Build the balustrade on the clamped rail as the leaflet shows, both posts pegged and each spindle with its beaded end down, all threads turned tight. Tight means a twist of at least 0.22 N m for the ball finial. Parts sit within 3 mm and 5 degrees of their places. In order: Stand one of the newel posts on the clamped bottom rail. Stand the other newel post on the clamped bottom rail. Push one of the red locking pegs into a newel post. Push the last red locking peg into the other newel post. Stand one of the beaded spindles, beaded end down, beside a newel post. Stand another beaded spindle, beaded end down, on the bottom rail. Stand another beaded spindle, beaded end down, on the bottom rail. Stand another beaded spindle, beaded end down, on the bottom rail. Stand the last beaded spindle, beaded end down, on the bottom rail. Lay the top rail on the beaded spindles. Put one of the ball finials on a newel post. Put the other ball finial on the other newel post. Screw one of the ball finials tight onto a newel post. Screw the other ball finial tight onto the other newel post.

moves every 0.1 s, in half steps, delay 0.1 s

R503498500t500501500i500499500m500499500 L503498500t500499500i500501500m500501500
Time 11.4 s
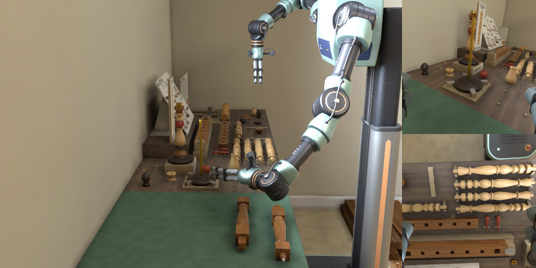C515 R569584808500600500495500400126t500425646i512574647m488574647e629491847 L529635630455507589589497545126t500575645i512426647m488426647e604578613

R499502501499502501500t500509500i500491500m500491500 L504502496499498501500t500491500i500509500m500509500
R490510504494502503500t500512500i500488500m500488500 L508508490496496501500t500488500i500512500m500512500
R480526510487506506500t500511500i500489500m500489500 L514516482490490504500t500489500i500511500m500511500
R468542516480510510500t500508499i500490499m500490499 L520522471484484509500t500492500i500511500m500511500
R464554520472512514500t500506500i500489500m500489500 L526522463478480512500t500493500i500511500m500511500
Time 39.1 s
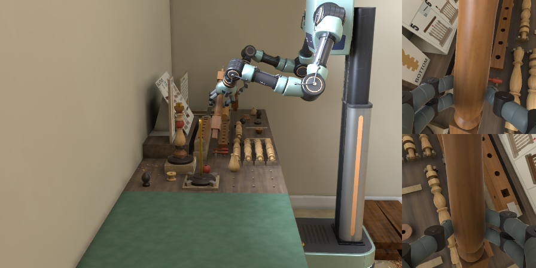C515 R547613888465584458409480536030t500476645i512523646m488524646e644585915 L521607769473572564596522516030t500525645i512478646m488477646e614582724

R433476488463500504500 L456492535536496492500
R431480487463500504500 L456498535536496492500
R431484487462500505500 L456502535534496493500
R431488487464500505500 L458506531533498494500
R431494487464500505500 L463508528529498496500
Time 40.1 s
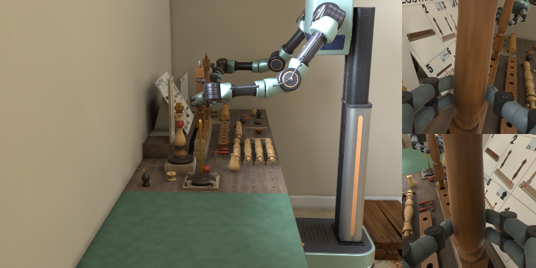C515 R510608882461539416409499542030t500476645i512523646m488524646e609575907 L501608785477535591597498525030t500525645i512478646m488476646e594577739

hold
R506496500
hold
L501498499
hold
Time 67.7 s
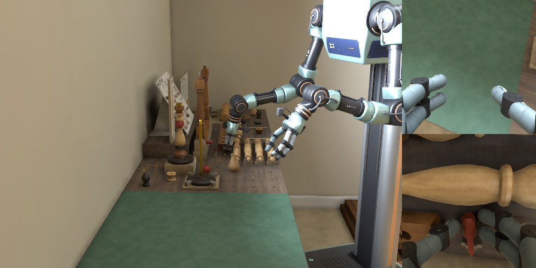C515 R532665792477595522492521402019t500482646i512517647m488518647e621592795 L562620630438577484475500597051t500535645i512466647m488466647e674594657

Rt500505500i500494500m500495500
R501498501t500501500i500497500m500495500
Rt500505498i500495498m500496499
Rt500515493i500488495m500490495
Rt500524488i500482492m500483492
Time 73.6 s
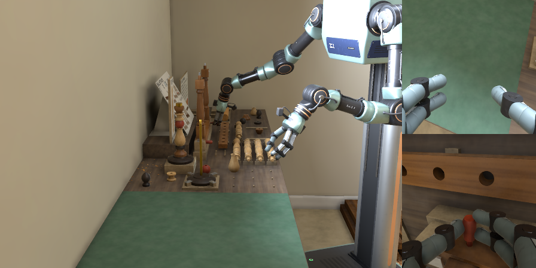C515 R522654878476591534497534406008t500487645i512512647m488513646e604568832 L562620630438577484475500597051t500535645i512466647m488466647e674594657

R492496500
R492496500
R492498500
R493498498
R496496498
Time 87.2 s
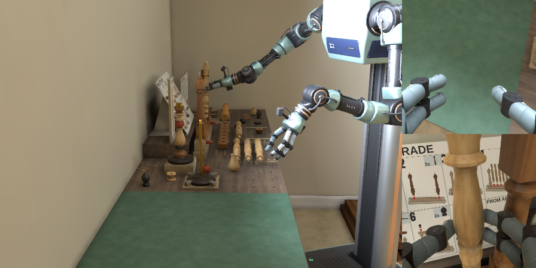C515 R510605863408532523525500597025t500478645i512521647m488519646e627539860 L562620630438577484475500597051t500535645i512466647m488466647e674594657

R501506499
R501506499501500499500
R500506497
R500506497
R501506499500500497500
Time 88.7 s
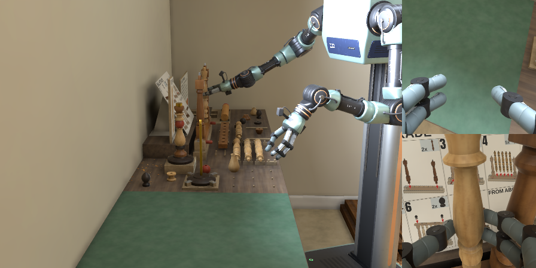C515 R508611863409535523524499597025t500478645i512521647m488520646e630551856 L562620630438577484475500597051t500535645i512466647m488466647e674594657

Rt500516494i500485495m500488496
Rt500504499i500496499m500497499
Rt500499500i500501500m500501500
Rt500498500i500502500m500502500
Rt500497500i500503500m500503500
Rt500496500i500506500m500506500
Rt500496500i500505499
Rt500498500i500503499
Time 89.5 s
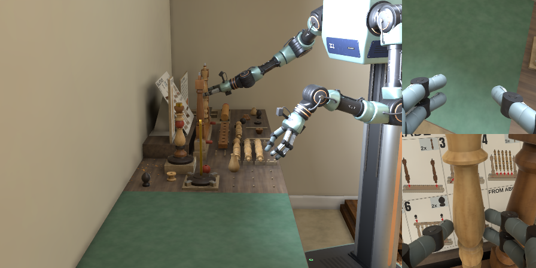C515 R508612863409535523524499597035t500473645i512526647m488525646e630551855 L562620630438577484475500597051t500535645i512466647m488466647e674594657

hold
hold
hold
R509494498
R520490495
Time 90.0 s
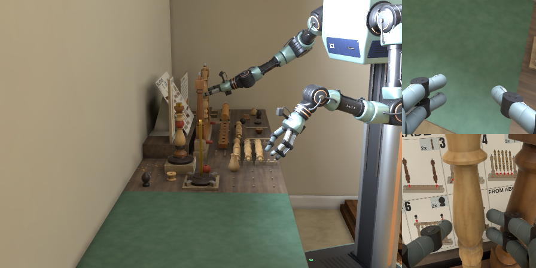C515 R508612863409535523524499597039t500472645i512528646m488527646e630551855 L562620630438577484475500597051t500535645i512466647m488466647e674594657

R534486493500502500500
R542482489499504501500
R540484482493506504500
R535488476486510505500i500499500
R524494473480514508500
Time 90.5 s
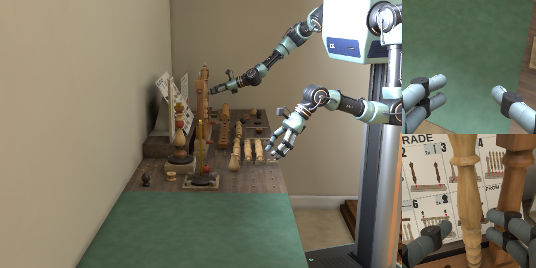C515 R517609860409534525527504596039t500472645i512528646m488527646e628537861 L562619630438577484475500597051t500535645i512466647m488466647e674594657

R514498471474518510500
R511498471471522510500
R510500469470522511500
R509500468471520513500
R507500469471520513500
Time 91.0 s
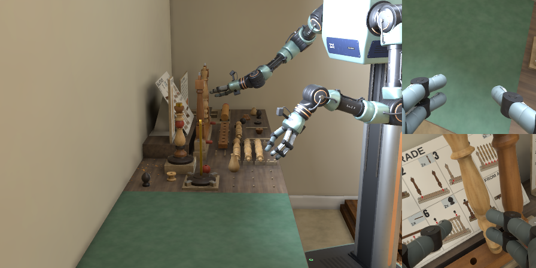C515 R520609853411533533543530585038t500472645i512527646m488527646e632544859 L562619630438577484475500597051t500535645i512466647m488466647e674594657

R508500471473520512500
R508500471470520511500
R509500468470520511500
R509502468471520513500
R510500469471520513500
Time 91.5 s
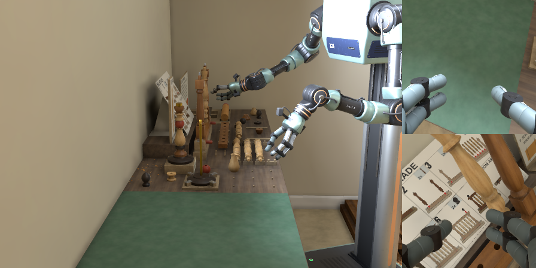C515 R522610845415533540552556564038t500472645i512527646m488527646e638557853 L562620630438577484475500597051t500535645i512466647m488466647e674594657

R508500471470520511500
R507500469471520510500
R507500469471522513500
R508500471471522513500
R508500471473520512500
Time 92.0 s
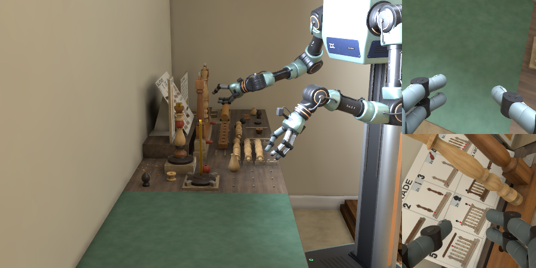C515 R523611837420536547554577534038t500472645i512527646m488527646e640570843 L562620630438577484475500597051t500535645i512466647m488466647e674594657

R508500471473520512500
R508500471470520511500
R508500471470520511500
R507500469470520511500
R508500471473520512500
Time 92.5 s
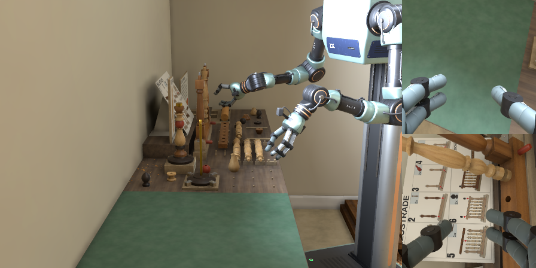C515 R525612829425541552549587501038t500472645i512527646m488527646e641579832 L562620630438577484475500597051t500535645i512466647m488466647e674594657

R508500471473522512500
R508502471470522511500
R508500471470520511500
R508500471471520510500
R507500472471520510500
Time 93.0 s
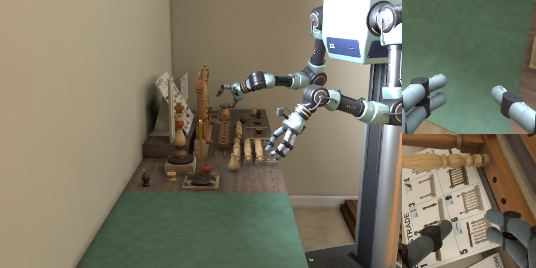C515 R527613821431548554535588468038t500472645i512527646m488527646e641586822 L562620630438577484475500597051t500535645i512466647m488466647e674594657

R508502471471522510500
R507500469471522510500
R508500471471522510500
R508500471471520510500
R508500471470520509500
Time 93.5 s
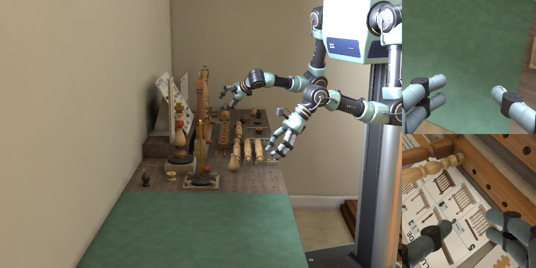C515 R529614813437556553518578439038t500472645i512527646m488527646e639590812 L562620630438577484475500597051t500535645i512466647m488466647e674594657

R508500471470522509500
R508502471470522509500
R507502469470522509500
R507500469471522507500
R510500469471522507500
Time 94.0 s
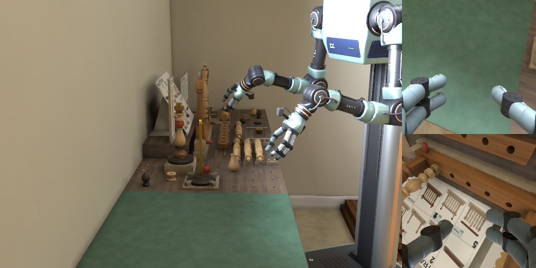C515 R530615804442565549497558419038t500472645i512527646m488527646e637592804 L562620630438577484475500597051t500535645i512466647m488466647e674594657

R508500471471522507500
R508500471469522507500
R508500471470522506500
R510502469470522506500
R510502469469522504500
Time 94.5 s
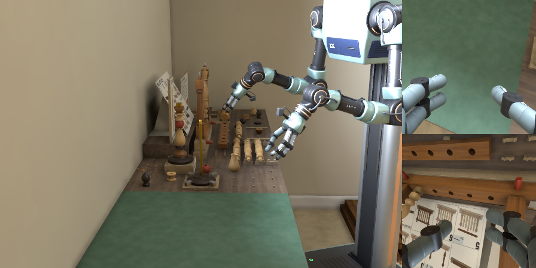C515 R532615796447574541475532409038t500472645i512527646m488527646e636593798 L562620630438577484475500597051t500535645i512466647m488466647e674594657

R508502471469522504500
R507500469469522504500
R509500468470522503500
R510502469470522503500
R510502469469522501500
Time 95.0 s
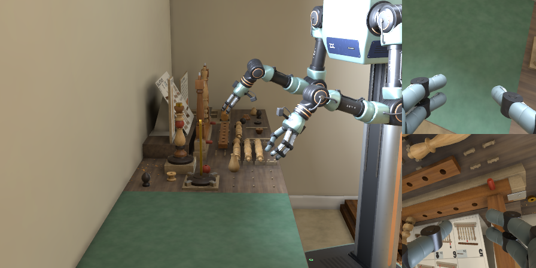C515 R534616787451582529455504411038t500472645i512527646m488527646e634594795 L562620630438577484475500597051t500535645i512466647m488466647e674594657

R510502469470520500500
R509502468469520499500
R509502468467520500500
R509500468467520500500
R511502468469520499500
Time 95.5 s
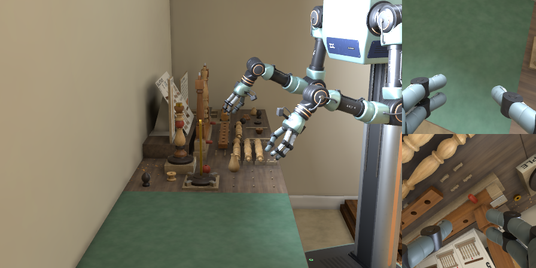C515 R536618777455588513438480424038t500472645i512527646m488527646e633594795 L562620630438577484475500597051t500535645i512466647m488466647e674594657

R510502466468522497500
R510502466469520496500
R510502466469518496500
R509502468469518496500
R508502473473514495500
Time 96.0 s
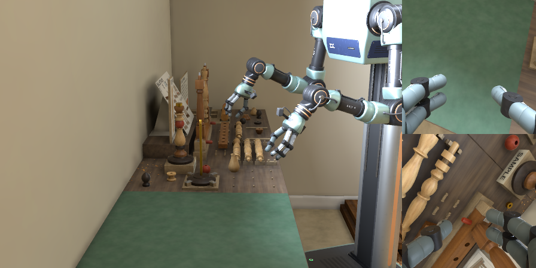C515 R539619768458591495425462446038t500472645i512527646m488527646e633594796 L562620630438577484475500597051t500535645i512466647m488466647e674594657

R506500483483510496500
R505500490490506498500
R503500494494502500500
hold
hold
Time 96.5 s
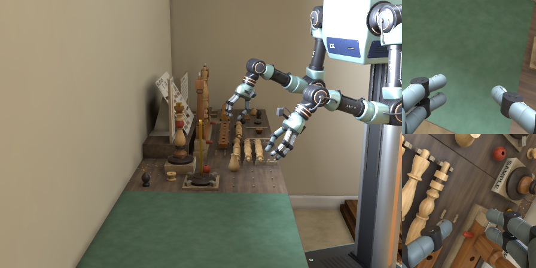C515 R539619764459591487420458456038t500472645i512527646m488527646e633593797 L562620630438577484475500597051t500535645i512466647m488466647e674594657

hold
hold
R501498501
R500500503
hold
R501498501
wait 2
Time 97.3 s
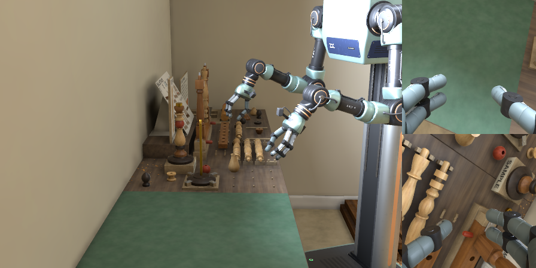C515 R539620764459590487420458456038t500472645i512527646m488527646e633593798 L562620630438577484475500597051t500535645i512466647m488466647e674594657

B500499500
B500495498
B499489496
B499481494
B498473491
B498466489
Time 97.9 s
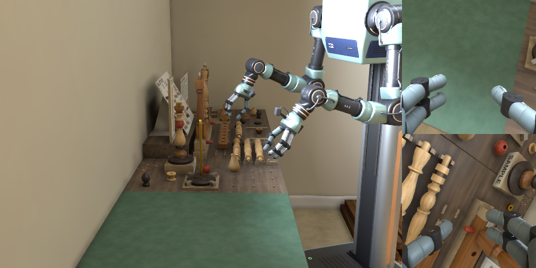C515 R539619769459591488420458457038t500472645i512527646m488527646e633593803 L560620635438577485476499597051t500535645i512466647m488466647e672594662

B497460487
B497454485
B497449483
B497444481
B496440480
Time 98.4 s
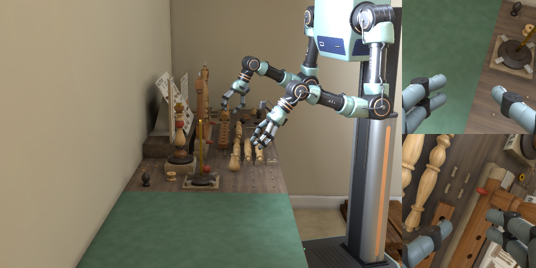C515 R536619799459590490418458461038t500472645i512527646m488527646e632593827 L551620664437577488481500598051t500535645i512466647m488466647e663594684

B495436479
B495433477
B495431476
B495430477
B495428476
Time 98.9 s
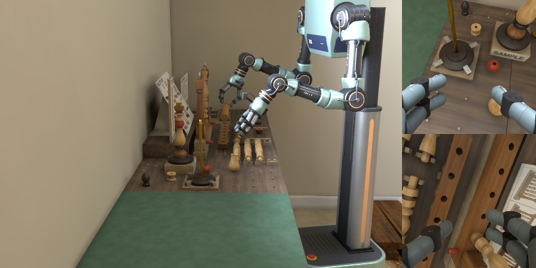C515 R535619845458590493415458468038t500472645i512527646m488527646e633593865 L539620709436577493489500599051t500535645i512466647m488466647e653594720

B495428476
B495429476
B495431477
B495433478
B495436479
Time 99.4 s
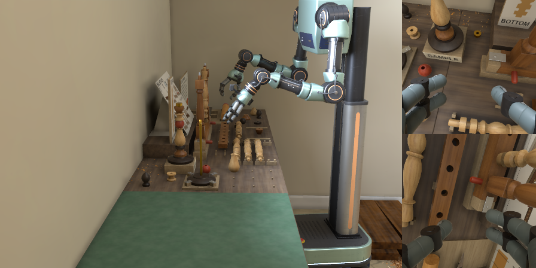C515 R539620896458591497412458476038t500472645i512527646m488527646e638593906 L530620760436577499498500600051t500535645i512466647m488466647e645594760

B496441480
B496444481
B497449483
B497455485
B498461487
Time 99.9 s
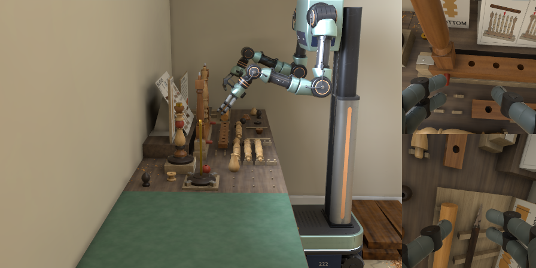C515 R545620936457590500411458483038t500472645i512527646m488527646e645593940 L526620802436577504506500600051t500535645i512466647m488466647e641594793

B498468489
B498475491
B499482494
B500489497
hold
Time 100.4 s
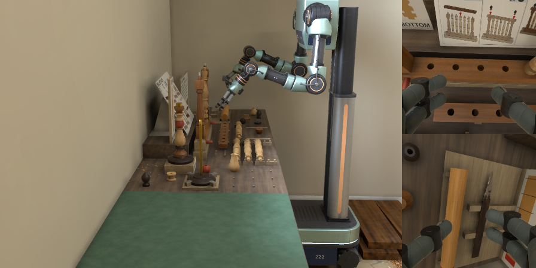C515 R550620958457590501410458486038t500472645i512527646m488527646e649593957 L525619824436577506510500600051t500535645i512466647m488466647e639594811

hold
hold
hold
hold
hold
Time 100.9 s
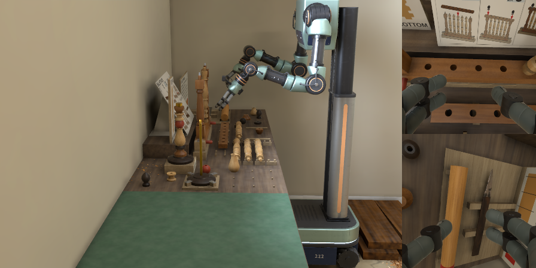C515 R550619958457590502410458486038t500472645i512527646m488527646e649593958 L525620824436577506510500600051t500535645i512466647m488466647e639594812

hold
hold
Li500501500m500501500
L506500495503496500500t500495500i500505500m500505500
L513504488506492497500
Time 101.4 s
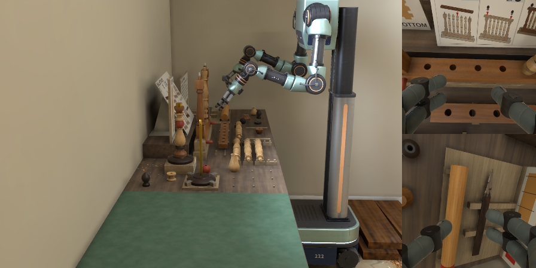C515 R550620958457590502410458486038t500472645i512527646m488527646e650593958 L525620824436577506510500600051t500535645i512466647m488466647e639594812

L524510478512488492500t500499500i500501500m500501500
L531514472516482491500t500494499i500505499m500505499
L538516465520478490500t500499500i500501500m500501500
L541518462522476488500t500495499i500504499m500504499
L544518460523476487500t500501500i500500501m500500501
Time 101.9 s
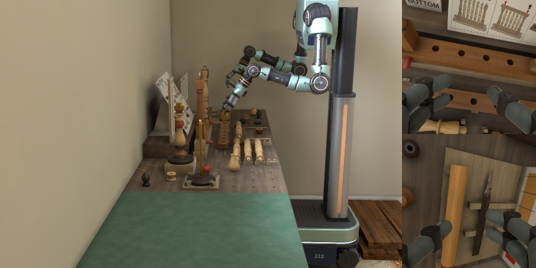C515 R550620958457590502410458486038t500472645i512527646m488527646e650593958 L532623818441580507496488599039t500529645i512472646m488472646e643591802

L546518458523476487500
L546516458523474487500t500502501
L546516461522474485500
L546516461522474485500
L546516461520476487500m500500499
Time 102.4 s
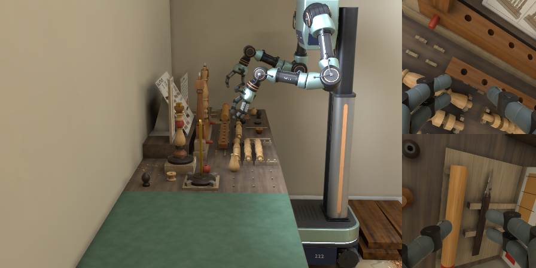C515 R550619958457590502410458486038t500472645i512527646m488527646e649593958 L544628807449585512470469590041t500530645i512472647m488471647e650581780

L546516461520476487500
L546516461522474488500
L544518460522474488500
L543520461520474487500
L540520464520474487500
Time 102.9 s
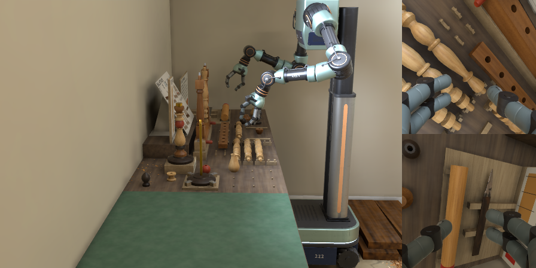C515 R550619958457590502410458486038t500472645i512527646m488527646e649593958 L556634796456588518445458572040t500530646i512472647m488472646e655563761

L540522464520474487500
L539524462520474487500
L536526462520474487500
L534528463519472488500
L533530465520472490500
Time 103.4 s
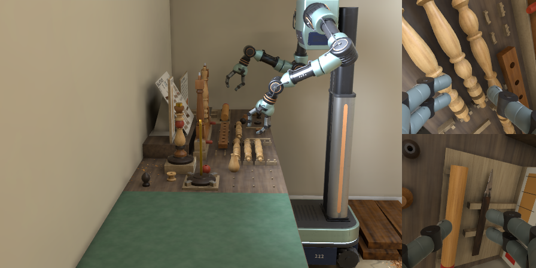C515 R550619958457590502410458486038t500472645i512527646m488527646e649593958 L566640786462589525424455547041t500530646i512472647m488472646e654549752

L528534466520472490500
L524536467517474489500
L520536468517474489500
L517532471516476491500
L512522481512484495500
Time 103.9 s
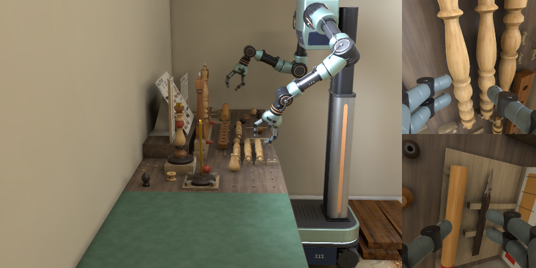C515 R550619958457590502410458486038t500472645i512527646m488527646e649593958 L573650776464588532411458517041t500530646i512472647m488472646e657551754

L508514490506490497500
L506506497
L503500500500498500500
hold
hold
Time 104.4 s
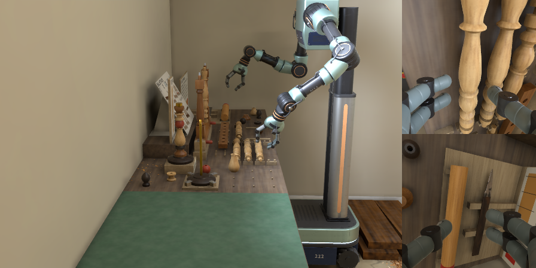C515 R550619958457590502410458486038t500472645i512527646m488527646e649593958 L574654773464587534409459507041t500530646i512472647m488472646e658554756

L500502503
L498508504
L494514505
L491520508
L490522509
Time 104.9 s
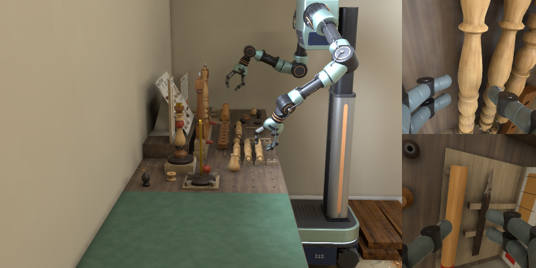C515 R550619958457590502410458486038t500472645i512527646m488527646e649593958 L573657774464587534409459507041t500530646i512472647m488472646e658558758

L491522511
L492520510
L494518508t500496500i500505500m500504501
L495512507t500495500i500506500
L497508506t500495500i500506500m500505500
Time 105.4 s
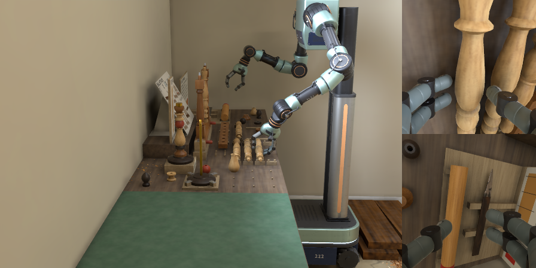C515 R550619958458591502410458486038t500472645i512527646m488527646e649593958 L570663776464587534409459507037t500528646i512474647m488473647e657567765

Lt500495500i500506500m500506500
Lt500495500i500506500m500506500
Lt500499500i500501499m500506500
Lt500498500i500503499m500501500
Lt500489496i500510497m500507497
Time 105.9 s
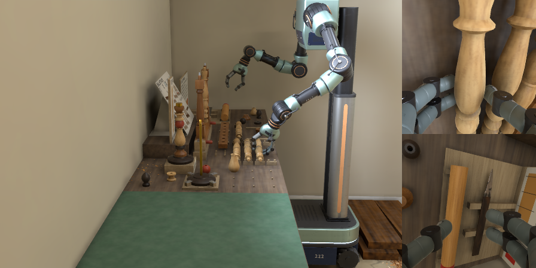C515 R550619958457590502410458486038t500472645i512527646m488527646e649593958 L570664777464587534409459507029t500524646i512478647m488479647e656569766

Lt500479491i500517494m500514494
Lt500473488i500522492m500520492
hold
Li500522492
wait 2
L503496503
hold
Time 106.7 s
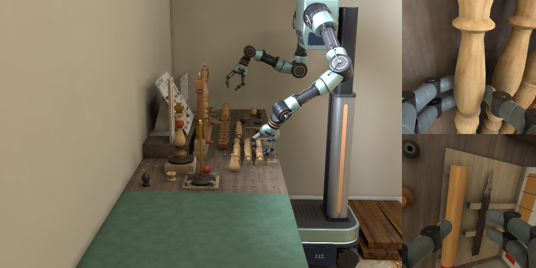C515 R550619958457590502410458486038t500472645i512527646m488527646e649593958 L570664777464587534409459507025t500522645i512479647m488480646e656569766

L503496500
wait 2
L503490500
L503482503
L500470506499502501500
L495460510496506504500
